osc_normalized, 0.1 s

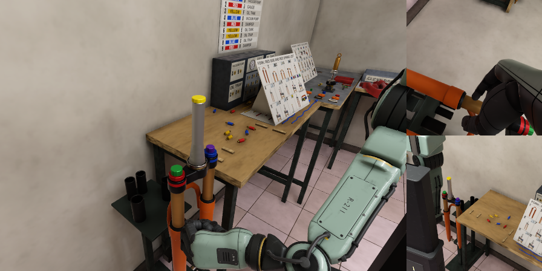R 453 215 155, 67 -65 -34, 70 72 0, 21, tips 19 29 149, 20 85 150, 8 52 89, -14 48 80. Base. Camera 300 551 622, 35 -80 -48, -91 -42 3

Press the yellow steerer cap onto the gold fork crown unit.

[-0.006, -0.138, 0.001, 0.000, 0.000, 0.000, 0.61, 0.000, 0.000, 0.000, 0.000, 0.000, 0.000, 0.000, 0.000, 0.000, 0.000, 0.000, 0.000, 0.000, 0.000, 0.000]
